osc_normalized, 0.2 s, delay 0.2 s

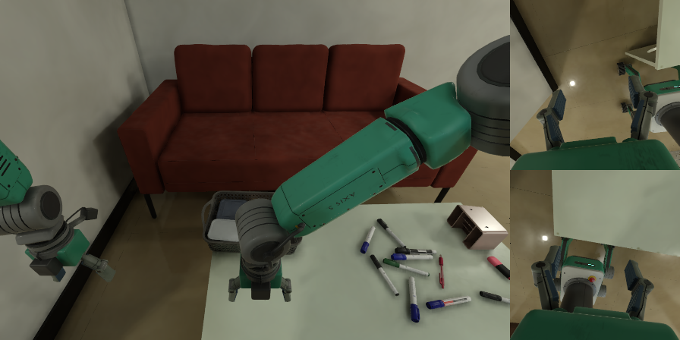R 372 -8 653, 4 0 -100, 0 -100 0, 96. L 412 376 657, 4 0 -100, 0 -100 0, 95. Base. Head 0 36. Camera 130 3 1154, 81 0 -59, 0 -100 0

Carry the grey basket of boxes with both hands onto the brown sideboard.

[0.263, -0.127, -0.043, -0.001, -0.066, -0.008, -0.38, 0.245, -0.142, -0.044, 0.002, -0.064, -0.008, -0.38, 0.000, 0.000, 0.000, 0.000, 0.000]
